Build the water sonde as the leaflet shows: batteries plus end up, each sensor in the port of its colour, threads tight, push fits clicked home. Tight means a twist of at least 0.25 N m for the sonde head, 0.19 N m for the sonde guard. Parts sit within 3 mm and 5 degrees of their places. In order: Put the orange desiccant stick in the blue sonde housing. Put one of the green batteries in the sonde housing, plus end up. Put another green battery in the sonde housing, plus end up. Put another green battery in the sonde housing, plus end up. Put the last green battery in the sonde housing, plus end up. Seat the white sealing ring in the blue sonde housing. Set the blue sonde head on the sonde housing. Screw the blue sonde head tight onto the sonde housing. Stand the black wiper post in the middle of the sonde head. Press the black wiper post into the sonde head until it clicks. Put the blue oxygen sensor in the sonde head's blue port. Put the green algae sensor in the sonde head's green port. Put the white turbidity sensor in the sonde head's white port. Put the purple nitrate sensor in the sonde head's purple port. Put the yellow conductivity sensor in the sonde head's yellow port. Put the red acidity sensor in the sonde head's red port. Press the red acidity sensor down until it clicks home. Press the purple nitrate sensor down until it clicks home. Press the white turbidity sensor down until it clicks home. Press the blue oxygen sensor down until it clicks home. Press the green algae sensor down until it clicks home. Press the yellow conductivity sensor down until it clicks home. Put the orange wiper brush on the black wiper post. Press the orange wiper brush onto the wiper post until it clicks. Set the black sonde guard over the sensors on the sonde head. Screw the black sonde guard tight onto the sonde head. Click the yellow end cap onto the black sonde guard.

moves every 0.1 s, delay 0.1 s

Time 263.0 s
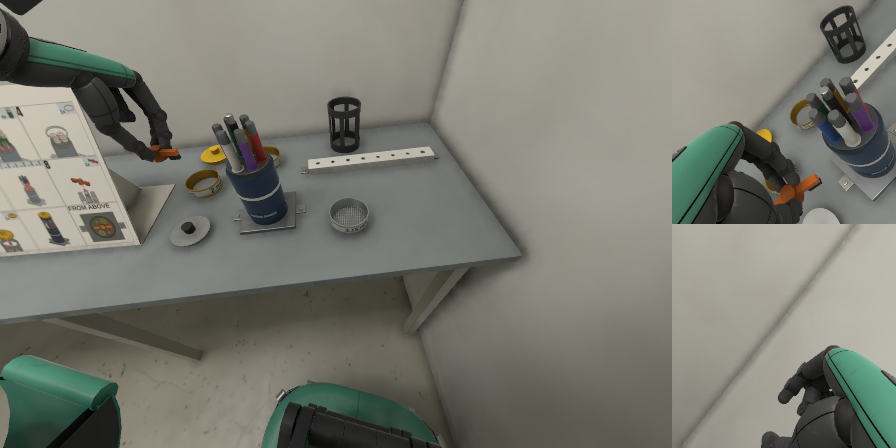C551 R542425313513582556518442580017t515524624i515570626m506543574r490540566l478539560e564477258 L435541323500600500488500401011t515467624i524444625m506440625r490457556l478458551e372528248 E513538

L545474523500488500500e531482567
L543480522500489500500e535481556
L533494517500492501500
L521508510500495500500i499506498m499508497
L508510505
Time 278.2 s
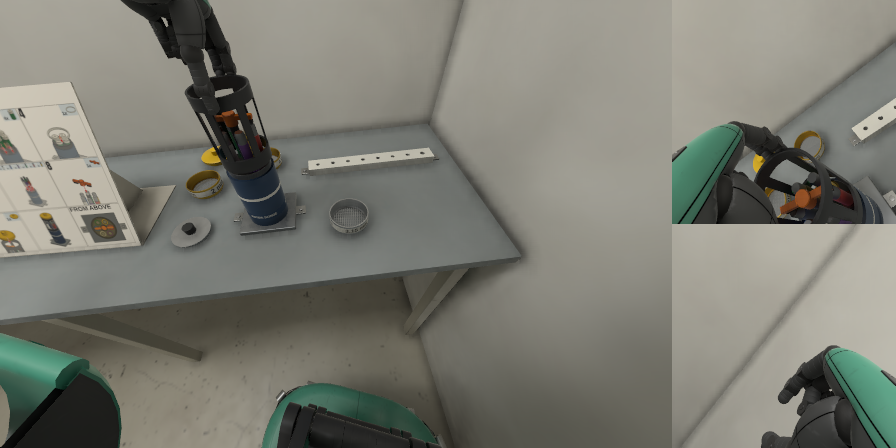C551 R542425313513582556518442580017t515524624i515570626m506543574r490540566l478539560e564478258 L458530336499600499510499400080t515498625i524404625m506403625r490457556l478458551e388514278 E513538

L500504499
L499505500
L499506500
L500505500
L500504500
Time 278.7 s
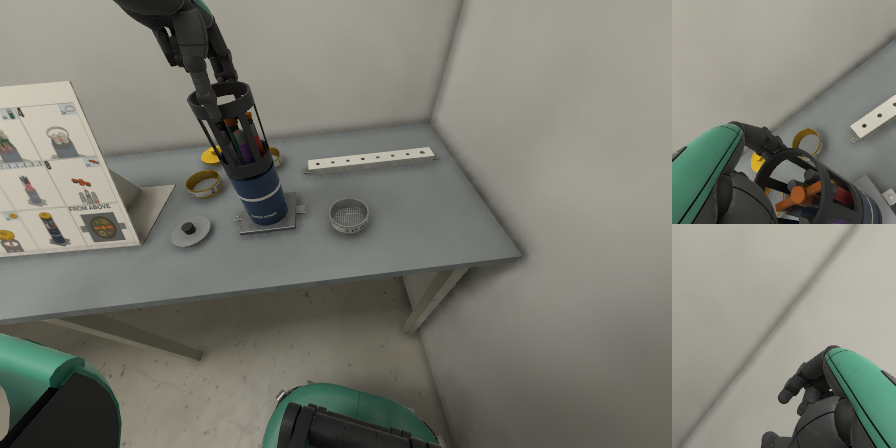C551 R542425313513582556518442580017t515524624i515570626m506543574r490540566l478539560e564478258 L457533335499600499510499400080t515498625i524404625m506403625r490457556l478458551e387514277 E513538

L500499500
hold
Lt501480500i498512501m502510500
hold
hold
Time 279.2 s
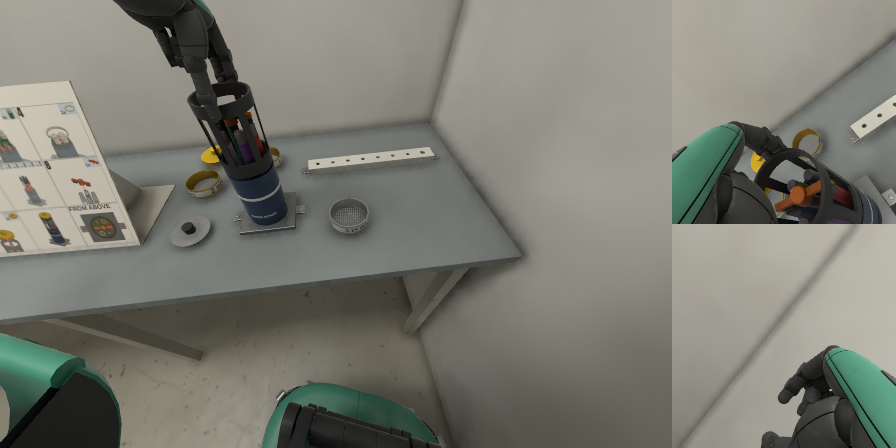C551 R542425313513582556518442580017t515524624i515570626m506543574r490540566l478539560e564478258 L457533335499600499510499400080t515499625i524404625m506404625r490457556l478458551e387514277 E513538

hold
L500501500500508500500
L499501500500518500500
L499501499500530500500
L499502499499540500500
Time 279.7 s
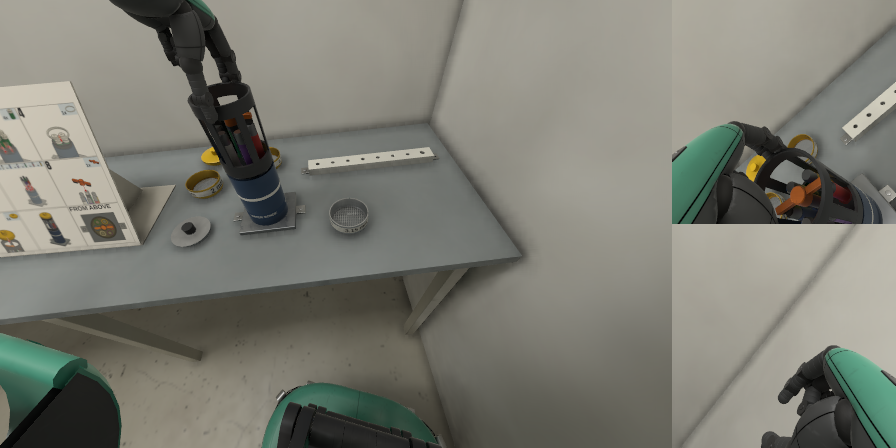C551 R542425313513582556518442580017t515524624i515570626m506543574r490540566l478539560e564478258 L457533335499600499494499400080t515499625i524404625m507404625r490457556l478458551e385515276 E513538

L499502499499549499500
L499502500500554499500
L498501500500556499500
L499501500500557500500e505500506
L499502501500558500500
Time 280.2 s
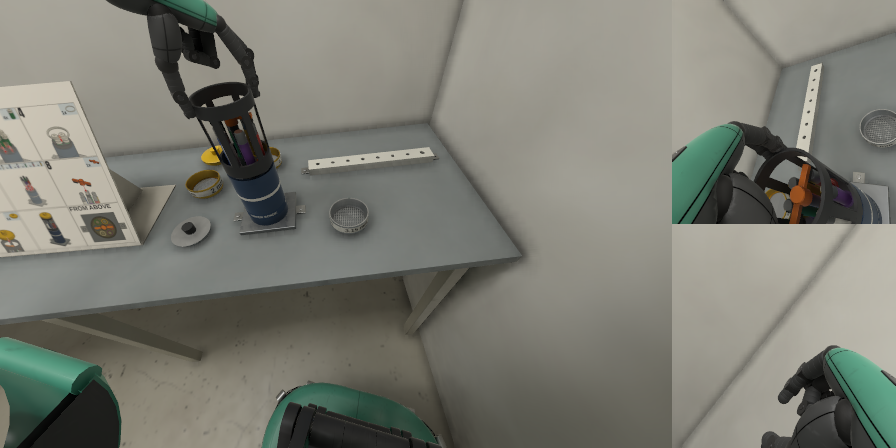C551 R542425313513582556518442580017t515524624i515570626m506543574r490540566l478539560e564478258 L457533335498600500419499441080t515499625i524404625m507404625r490457556l478458551e381521271 E513538

L499501501500557499500
L499501501499553499500
L500501501499547500500
L500501500500536500500e519494521
L500501500500524500500
